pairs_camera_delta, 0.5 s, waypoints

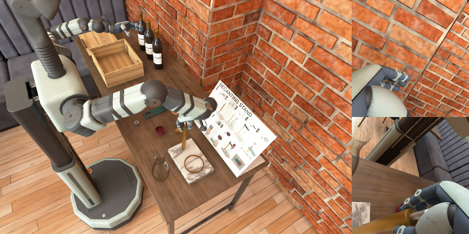R 41 53 1108, 2 63 78, -97 -19 17, 15, tips 10 23 104, 20 51 105, 5 50 105, -9 35 48. L -217 -462 1254, 81 55 -21, -57 65 -50, 81, tips 13 10 103, 18 -89 104, 3 -89 105, -11 -90 102. Base. Camera 1112, 1 -63 -78

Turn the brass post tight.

R: position x=+2 y=+3 z=+0 rotation rx=+0.6 ry=+40.0 rz=+49.8 grip=-14 thumb thumb_x=+6 thumb_y=+13 thumb_z=-3 index index_x=-1 index_y=-6 index_z=-2 middle middle_x=+0 middle_y=-5 middle_z=-2 ring ring_x=+0 ring_y=+1 ring_z=-1 | L: position x=+0 y=+0 z=-1 | base forward=+0 left=+0 turn_left=+0.0
